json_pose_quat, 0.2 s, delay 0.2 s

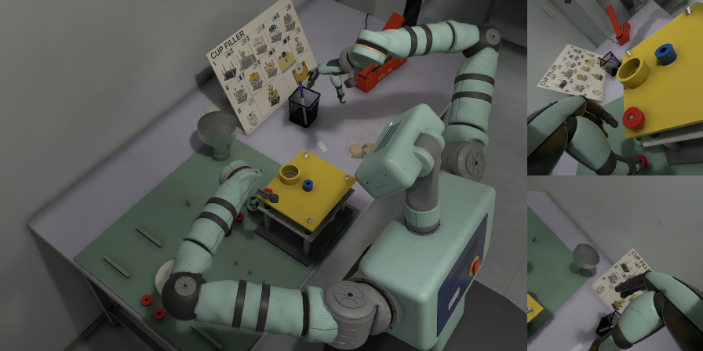R 475 -239 1096, 0 0 -100, 100 0 0, 81, tips 13 -10 103, 18 89 104, 3 90 105. L 492 38 932, -1 0 -100, -49 87 0, 33, tips 13 -8 105, 13 -69 106, 5 -36 62. Base. Camera -29 643 1993, 40 -49 -78, -78 -62 -1
{"right": {"position": [0.475, -0.239, 1.096], "rotation": [0.001, -0.707, -0.707, 0.000], "gripper": 0.081, "thumb": [0.013, -0.010, 0.103], "index": [0.018, 0.089, 0.104], "middle": [0.003, 0.090, 0.105]}, "left": {"position": [0.492, 0.038, 0.932], "rotation": [0.005, 0.256, -0.967, 0.001], "gripper": 0.033, "thumb": [0.013, -0.008, 0.105], "index": [0.013, -0.069, 0.106], "middle": [0.005, -0.036, 0.062]}, "base": [0.000, 0.000, 0.000]}

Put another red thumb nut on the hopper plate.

{"right": {"rotation": [0.001, -0.707, -0.707, 0.001]}, "left": {"position": [0.541, 0.036, 0.851], "rotation": [0.000, 0.260, -0.966, 0.002], "gripper": 0.028, "thumb": [0.013, -0.010, 0.105], "index": [0.013, -0.066, 0.106], "middle": [0.005, -0.036, 0.063]}}
